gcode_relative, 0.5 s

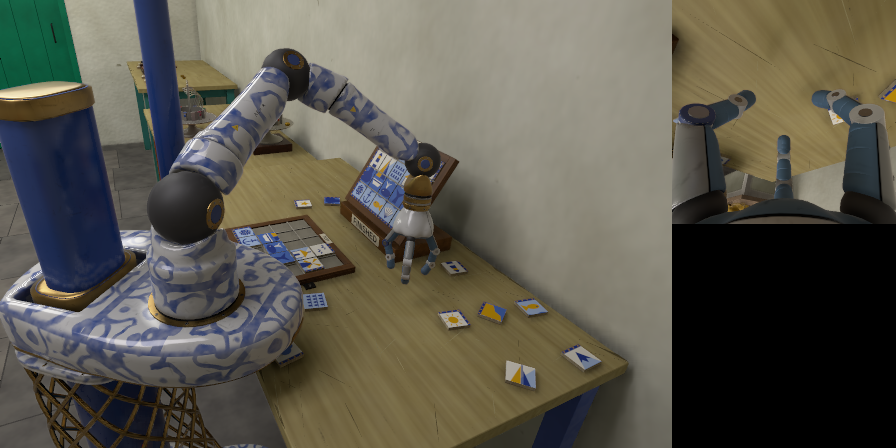R 394 318 77, 1 -15 -99, 87 -49 8, 71, tips 0 -44 147, 38 22 146, -37 21 147. Base. Camera 423 -533 626, -20 86 -47, 97 25 4

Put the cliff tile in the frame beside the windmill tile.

G91 G1 X11.3 Y-0.5 Z-0.2 A0.0 B0.0 C-6.6 S71.9
